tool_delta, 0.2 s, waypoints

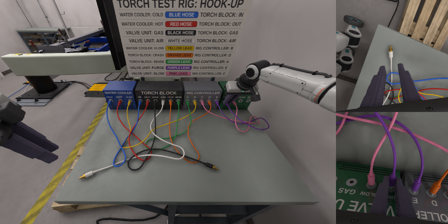R 334 409 565, 0 89 45, -100 0 0, 13. L -327 309 186, 17 98 10, -53 0 85, 27. Base. Head 1 41. Camera 488, 0 65 76, 100 0 0

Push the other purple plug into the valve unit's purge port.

R491500505500499500487 L499501501500500500500 B500500500
